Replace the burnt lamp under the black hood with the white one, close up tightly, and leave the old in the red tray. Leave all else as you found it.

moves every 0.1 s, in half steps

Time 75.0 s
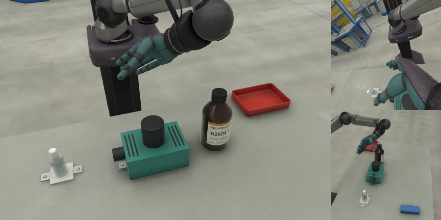C539 R478580385421552469482529594096t515488623i521606624m504606625r487607622l472604602e528559461

R497498501
hold
Ri501500500r500489501l500498501
Ri502500500m501500500r500458494l502476507
Rm502500500r502436467l506446496
Rm502500500r503448447l507438468
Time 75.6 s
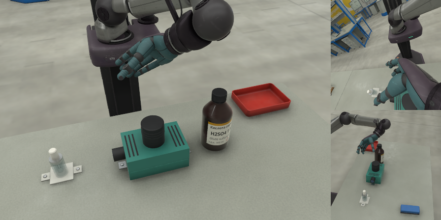C539 R478580385421552469482528594096t515488623i522605624m504606625r487579621l473590608e528559461

Ri501500500r502475456l504461454
Rl502488462
hold
Rt500501500i500499500m500499500r500501495l501501494
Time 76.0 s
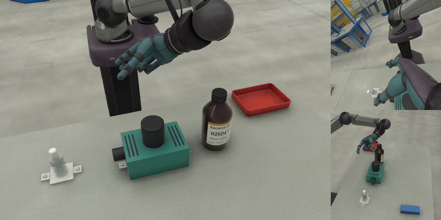C539 R478580385420552469482529594096t515488623i524605624m506606625r490539571l479539562e528559461

R498500503496502495500t500505501i500492501m500495500
R498498503490506489500i500492501l500500499
R498498503480512479500t500507501m500495500
R498496503470516468500m500495500
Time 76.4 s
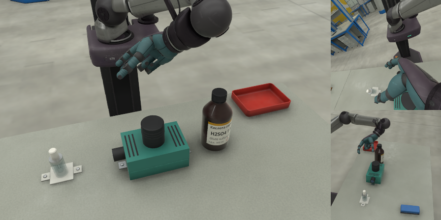C539 R478580385422553469484532594092t515492624i524598625m506602625r490540567l479539560e527557461

R496496502462522458500t500507501i500497500m500497500r500500499
R498494503459526449500t500521501i500490501m500490500r500500497l500500498
R498494503458528442500t499500500i500501500m500498500r500500499l501500500
R496494502460530436500t500495499i500503500
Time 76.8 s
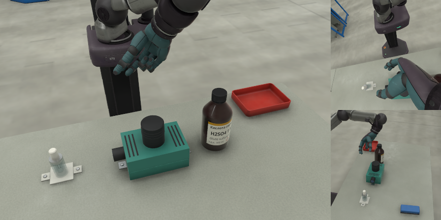C539 R478580385432565465507552585070t515508626i524591626m506593625r490540565l479539558e525548463

R496494502462530432500r500500501l500500501
R496494502463530430500
R496496502467530428500
R495496504469530427500
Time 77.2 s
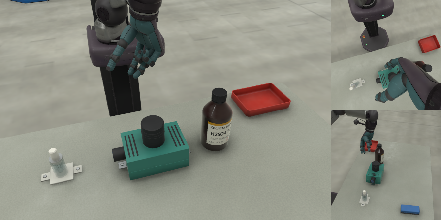C539 R479580385453579460541559569084t515497624i524596626m506596625r490540566l478539559e519536466

R495498504474530428500
R495498504477530427500
R495498504479532426500
R495500504482532426500
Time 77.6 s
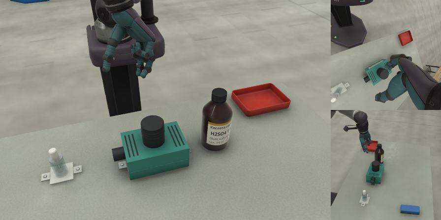C539 R479581385478587455572546553084t515497624i524596626m506596625r490540566l478539559e511525469

R495500504485534425500
R495502504488534427500
R495502504491536427500e442458491
R493504503495536427500
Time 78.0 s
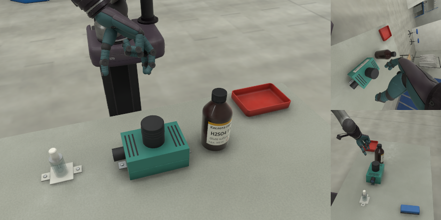C539 R480581385504587450592516535084t515497624i524596626m506596625r490540566l478539559e502517469

R495504501498538426500
R495506501501538426500
R496506502505538426500
R496508502507538427500e453488466
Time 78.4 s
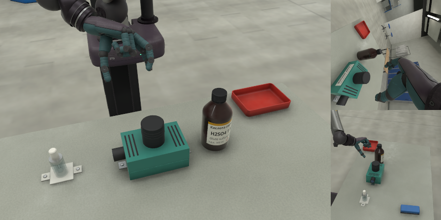C539 R481582385527580447596478516084t515497624i524596626m506596625r490540566l478539559e493513466

R498508503512538427500e459496463
R498510503513538428500
R498510503515538429500
R495512504516538428500
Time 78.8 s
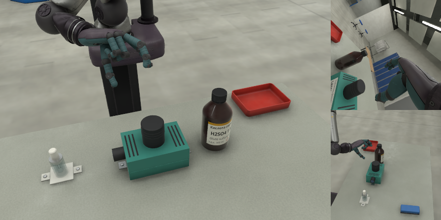C539 R482583385545570445582442494084t515497624i524596626m506596625r490540566l478539559e487512460

R497512505518538429500
R498514503519538430500
R500514504521538431500e482510468
R500514504523540432500e487512471
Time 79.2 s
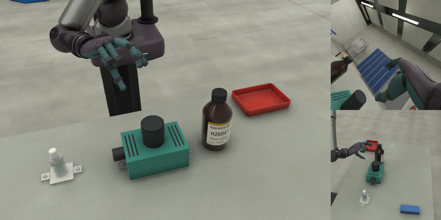C539 R482585385558556441551418473084t515497624i524596626m506596625r490540566l478539559e483513455

R500514504526540431500e490510478
R500516504526540431500
R500518504527540432500
R502518504526540434500
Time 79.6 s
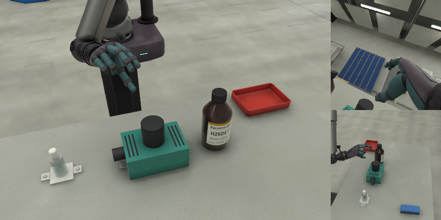C539 R483587386563542434511412455084t515497624i524596626m506596625r490540566l478539559e481514451

R502518504528542435500
R504518505530542436500
R504520505533542438500
R506522506535542439500
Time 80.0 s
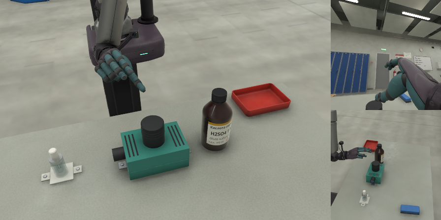C539 R483589385561532427476421444084t515497624i524596626m506596625r490540566l478539559e480513452

R506524506536544440500
R506524506537544443500
R504526505539542447500
R505528503541540452500
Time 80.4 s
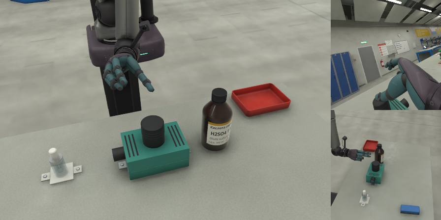C539 R484592386553529420441445441084t515497624i524596626m506596625r490540566l478539559e478509459

R505530503544536459500
R507532504543532463500
R507534504545528469500
R508538502545524476500
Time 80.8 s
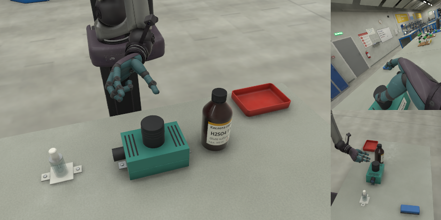C539 R485598386544537418419477446084t515497624i524596626m506596625r490540566l478539559e475504466

R508540502545518483500
R507540500542514488500
R506536501536510494500
R504530500530506497500
